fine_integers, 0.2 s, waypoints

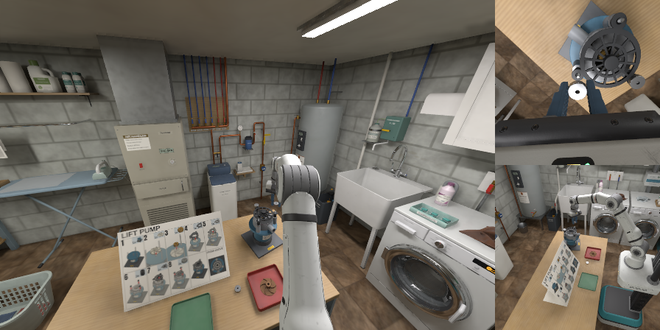R 645 -248 256, 0 0 -100, 58 82 0, 25. Base. Camera 12 121 780, 87 -29 -39, -32 -95 0
64534,-24842,25584,9523,29929,68,2550,0,0,0

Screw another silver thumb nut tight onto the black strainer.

64585,-24748,24457,9557,29914,66,31,5,6,-6
